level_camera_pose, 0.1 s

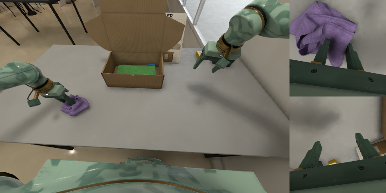R 281 300 362, 1 96 27, -97 -5 22, 75. L -413 454 268, 15 99 -1, -98 15 14, 35. Base. Head 3 56. Camera 475, 0 83 56, 100 0 0
R570575341501596527403495522075 L397613317515599499402515514035 B500500500 E500500

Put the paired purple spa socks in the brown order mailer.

L397614317514599499402514514030
